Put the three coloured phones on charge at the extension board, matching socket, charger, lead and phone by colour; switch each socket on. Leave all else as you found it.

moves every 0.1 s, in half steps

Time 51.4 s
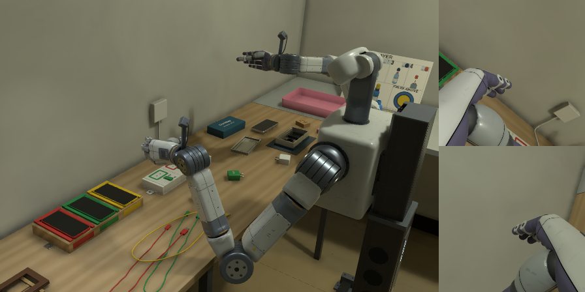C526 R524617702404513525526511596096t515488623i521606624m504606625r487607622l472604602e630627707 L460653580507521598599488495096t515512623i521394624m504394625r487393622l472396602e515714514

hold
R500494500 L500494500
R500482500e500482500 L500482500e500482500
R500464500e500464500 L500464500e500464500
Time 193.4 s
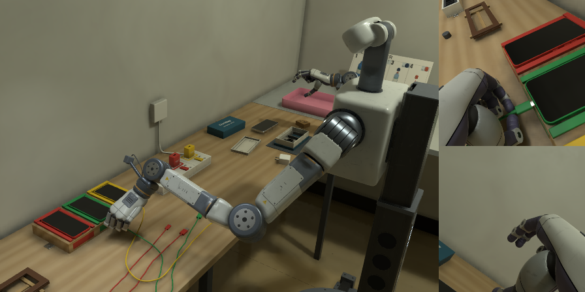C526 R596664758435570528435429528069t515505624i523588626m506589625r490540566l478540559e688689685 L424713551473594521560499580000t518463607i518444609m506457574r490460566l479461559e521683517

Lt501496496i502508495m500500498r500499498l500500498
L498500501t501491494i502511493m500500497r500500497
Lt501495498i501506497m500500497r500500497l501500497
Lm500500497r500500497
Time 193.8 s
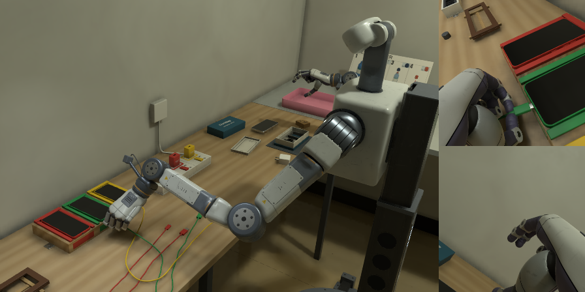C526 R596664758435570528435429528069t515505624i523588626m506589625r490540566l478540559e687689685 L423713551473594521560499580000t518462605i520447607m506457572r490460563l479461557e521683517

Lm500500497r500500497l501499497
Lm500500497r500500497
L498500504500498500500t500497499i500505498m500500497r500500497l500500498
L499500506501492502500t500498499i500503499m500500497l500500498
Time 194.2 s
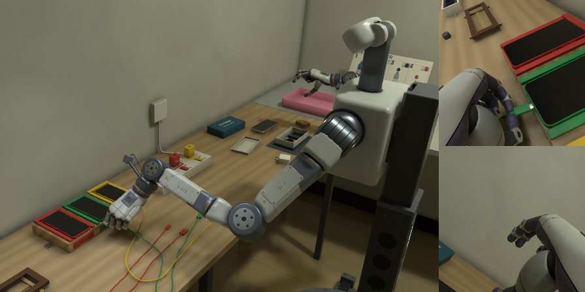C526 R596664758435570528435429528069t515505624i523588626m506589625r490540566l478540559e687689685 L423713551473594521559499581000t518462605i519447607m506456568r491460560l479460554e521683517

L499500508500488503500m500500497r499499499l500499499
L499500508500486503500t500499500i500502499m500499499r499498500l500499500
L497500510500488500500m500500501l500500501
L493502510500492500500t501500500m500500503r500499502l500500502
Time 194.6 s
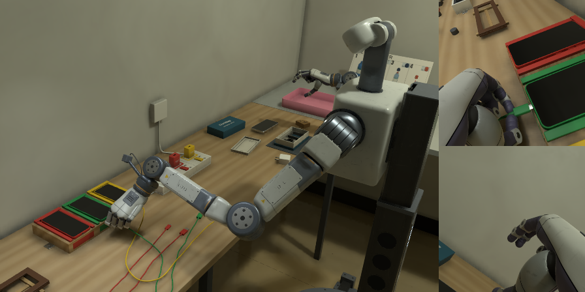C526 R596664758434570528435429528069t515505624i523588626m506589625r490540566l478540559e687689685 L424713552470593519552500585000t517463606i519446608m506456566r490459559l479459553e520684520

L490502510500496500500i500502499m500500503r500500503l500501502
Lt501500500m500500503l500501502
Lm500500503r500501502l501501502
L494498509
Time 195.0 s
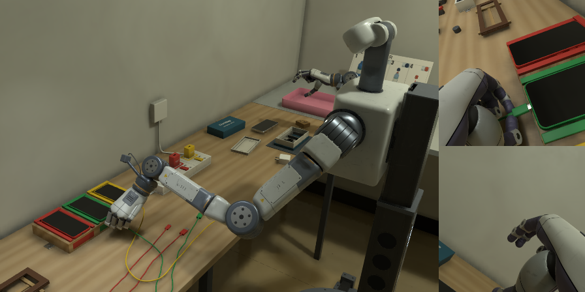C526 R597664758434570528435429528069t515505624i523588626m506589625r490540566l478540559e687689685 L423714552469594518550500587000t516464606i519446608m506456570r490459562l479461556e520684522

Lt502499500m500500501
Lt502498500i501504499m500500499r500500499l500499499
L493498508496502495500r500499499
L492496509493504490500m500500498r500499498
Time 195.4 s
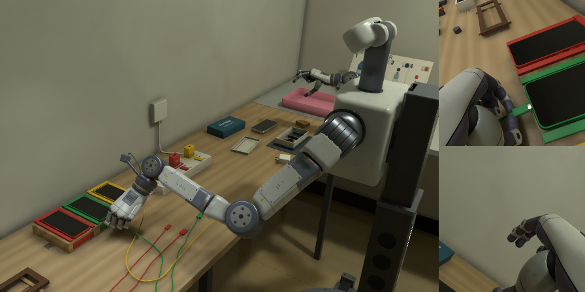C526 R597664758434570528435429528069t515505624i523588626m506589625r490540566l478540559e688689685 L423713552471594516550500586000t516464606i519446608m507456569r490459562l479460556e520684522

L490494510492506489500
L490494510493506490500i500503499
Lt501499500m500500501r500500501
Lm500500502l500500501
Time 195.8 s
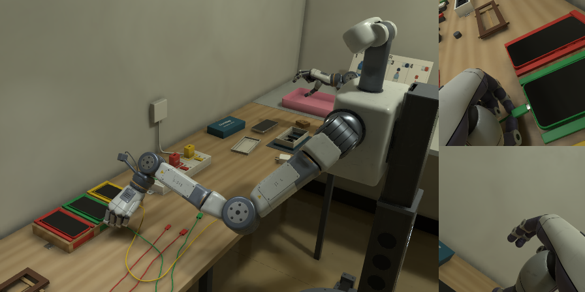C526 R597664758434570528435429528069t515505624i523588626m506589625r490540566l478540559e688689685 L423713552476596513553501585000t515465607i519445609m507457569r490459561l479460556e517682524

Lr500501502
Lt503498499i501503498m500500502
Ll501501501
L494498505499504498500r500500501
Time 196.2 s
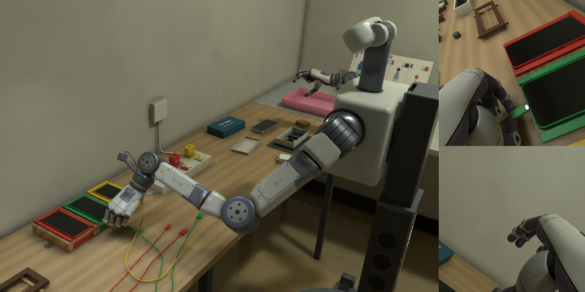C526 R597664758434570528435429528069t515505624i523588626m506589625r490540566l478540559e688689685 L423713552477596513553501585000t514466607i519445609m507457571r490460563l479461557e517682524

L492498503498510497500
L490498503496516495500
L490498503495516494500t503496499i500504498r500500499
L491498504498514494500t504496499m500500499l500499499
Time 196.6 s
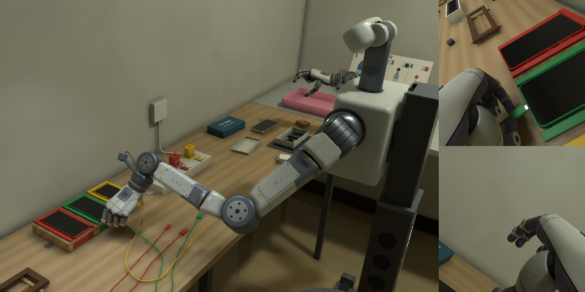C526 R597664758434570528435429528069t515505624i523588626m506589625r490540566l478540559e688689685 L422713552481597512560501580000t514466607i519445609m507457571r490460563l479461557e517681523

Lm500500498r500499498
Ll500499498
hold
hold
L491498504499504498500
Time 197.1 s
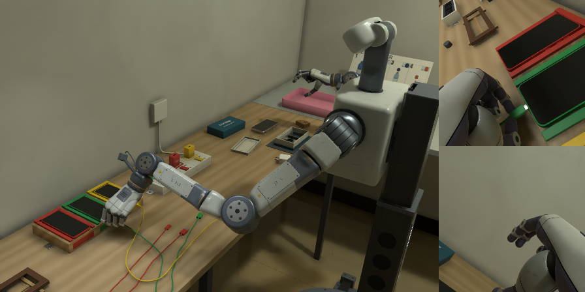C526 R597664758434570528435429528069t515505624i523588626m506589625r490540566l478540559e687689685 L422712552482598513562501578000t514466607i519446609m507457569r490459561l479460555e517680522

L489498506499508498500
L488498507499508498500l500501501
L487500510499506498500
hold
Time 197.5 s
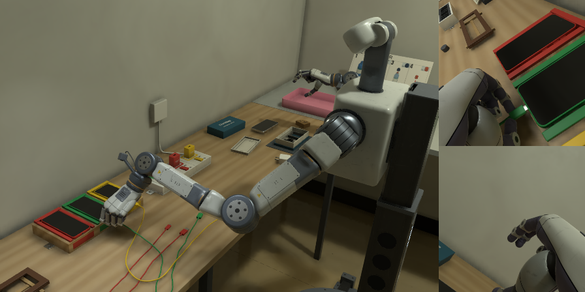C526 R597664758434570528435429528069t515505624i523588626m506589625r490540566l478540559e687689685 L422712552484598513565501576000t513466607i519446609m507457569r490459561l478460556e516680522

hold
hold
L490502510503498500500
L490502510504496502500
